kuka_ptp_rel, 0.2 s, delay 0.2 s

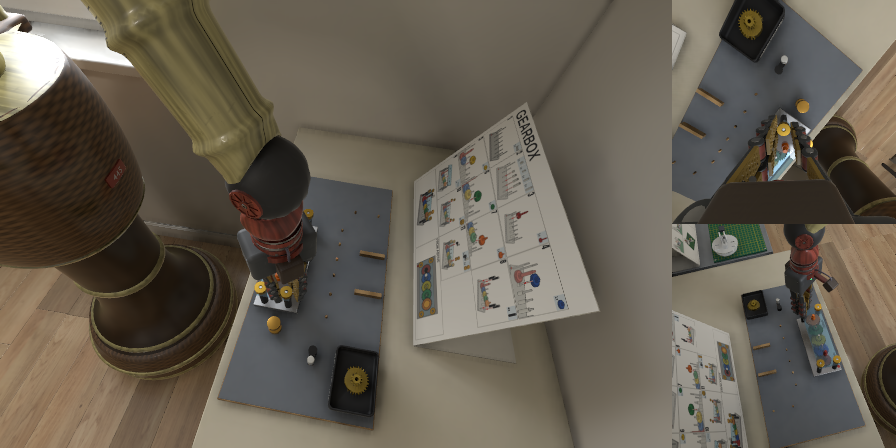R joints 20 33 37 79 0 31 37, 590 -209 96, 0 0 -100, -84 -55 0, 20. Torso joints 351. Base. Camera 661 -419 606, 0 57 -82, 99 8 6

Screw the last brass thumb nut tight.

PTP_REL {A1 -0.08, A2 -0.14, A3 0.12, A4 0.13, A5 0.04, A6 -0.37, A7 25.44}
GRIP(16.5)
